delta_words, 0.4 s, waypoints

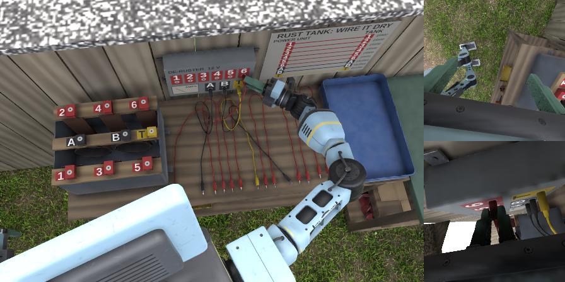R 129 1060 574, -89 0 47, 0 100 0, 11. L -522 974 -2, 1 100 0, -9 0 100, 110. Base. Camera 2075, 1 95 32, 100 -1 0

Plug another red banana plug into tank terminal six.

R right 3 near 3 open 11 L right 0 B500500500
